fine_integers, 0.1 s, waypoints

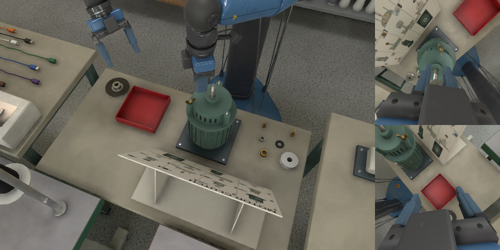R 394 -373 302, 33 38 -86, 75 -66 0, 80. L 464 -126 316, 1 -1 -100, -92 -38 0, 30. Base. Camera 938 -45 914, -49 -13 -86, -20 98 -3
39401,-37311,30238,-25937,-11628,-6978,8048,46381,-12555,31611,26109,-17460,143,3015,0,0,0

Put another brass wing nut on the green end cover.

39399,-37253,30270,-25945,-11630,-6969,8048,44873,-5032,31217,26403,-17087,5,3014,6,28,-2
